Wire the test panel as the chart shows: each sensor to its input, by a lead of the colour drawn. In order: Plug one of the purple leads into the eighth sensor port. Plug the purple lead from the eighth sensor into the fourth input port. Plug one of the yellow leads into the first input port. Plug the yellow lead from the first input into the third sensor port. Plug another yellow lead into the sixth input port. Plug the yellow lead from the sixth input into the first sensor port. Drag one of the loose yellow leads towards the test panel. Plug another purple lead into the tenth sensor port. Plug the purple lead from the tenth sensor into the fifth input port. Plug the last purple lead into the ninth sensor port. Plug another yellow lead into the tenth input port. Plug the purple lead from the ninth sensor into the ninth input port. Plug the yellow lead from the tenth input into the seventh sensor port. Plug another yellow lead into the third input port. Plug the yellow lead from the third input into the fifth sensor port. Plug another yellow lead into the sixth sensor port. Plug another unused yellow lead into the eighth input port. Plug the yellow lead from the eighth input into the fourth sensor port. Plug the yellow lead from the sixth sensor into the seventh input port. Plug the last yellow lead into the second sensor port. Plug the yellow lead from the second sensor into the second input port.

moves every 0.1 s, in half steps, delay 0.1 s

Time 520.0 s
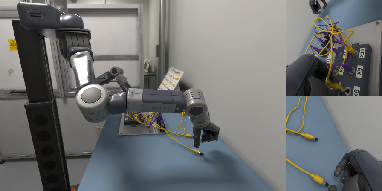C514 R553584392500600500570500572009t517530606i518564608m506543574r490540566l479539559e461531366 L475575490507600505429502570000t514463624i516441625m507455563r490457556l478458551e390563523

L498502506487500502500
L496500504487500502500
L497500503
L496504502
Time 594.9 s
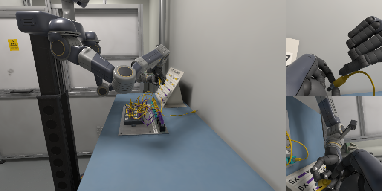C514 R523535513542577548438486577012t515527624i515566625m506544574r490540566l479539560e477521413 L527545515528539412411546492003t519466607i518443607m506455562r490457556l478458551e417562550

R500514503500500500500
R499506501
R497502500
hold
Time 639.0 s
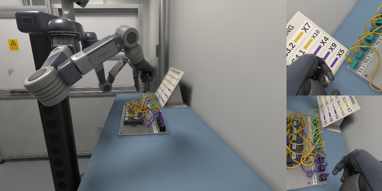C514 R495532427500600500552500585025t515519624i515574625m506544574r490540566l479539560e427517367 L490552564500600500407500537010t517471607i517435608m506457574r490460566l479461560e419558564

hold
hold
hold
hold
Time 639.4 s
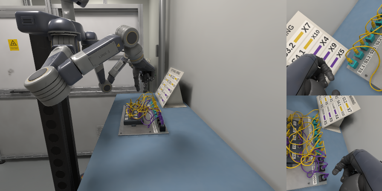C514 R495532427500600500552500585025t515519624i515574625m506544574r490540566l479539560e428517367 L490552564500600500407500537010t517471607i517435608m506457574r490460566l479461560e419558564

hold
hold
hold
hold
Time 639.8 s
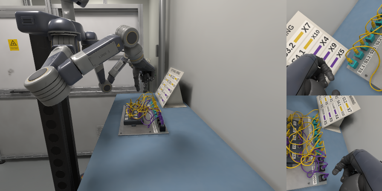C514 R495532427500600500552500585025t515519624i515574625m506544574r490540566l479539560e428517367 L490552564500600500407500537010t517471607i517435608m506457574r490460566l479461560e419558564

done
